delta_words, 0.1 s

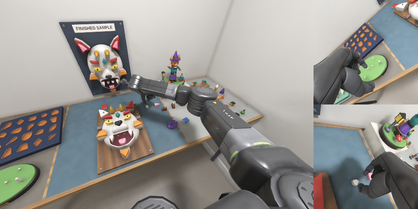R -58 488 563, 0 100 0, 47 0 88, 12, tips 15 27 124, 15 66 125, 6 44 74, -10 40 66, -22 39 59. L -483 325 16, 0 100 0, 35 0 -94, 24, tips 15 -20 124, 15 -74 125, 6 -44 74, -10 -40 66, -21 -39 59. Base. Camera 549, 1 68 74, 100 -2 0

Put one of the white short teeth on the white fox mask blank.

R right 1 down 23 cw 1 open 1t500500500i500501500m500500500r500500500l500500500 L right 0t500500500i500500500m500500501r500500499l501500500 B500500500
